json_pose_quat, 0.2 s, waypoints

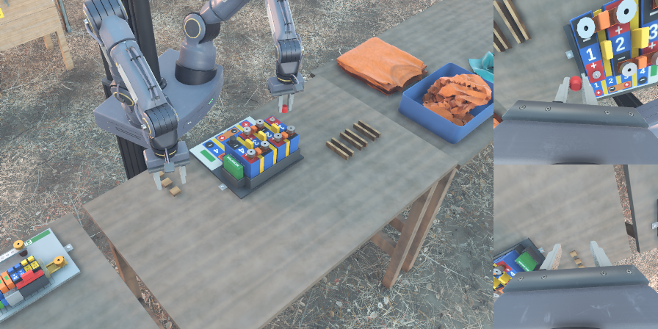R 371 -434 216, 0 0 -100, -66 -75 0, 57. L 475 73 160, 0 0 -100, -71 -71 -1, 23. Base. Camera 992 -1107 1213, -34 60 -72, 87 49 0
{"right": {"position": [0.371, -0.434, 0.216], "rotation": [0.001, -0.936, 0.351, 0.001], "gripper": 0.057}, "left": {"position": [0.475, 0.073, 0.160], "rotation": [0.002, -0.923, 0.384, -0.001], "gripper": 0.023}, "base": [0.000, 0.000, 0.000]}

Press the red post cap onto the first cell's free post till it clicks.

{"left": {"position": [0.455, 0.042, 0.179], "rotation": [0.001, -0.923, 0.384, 0.000], "gripper": 0.000}}
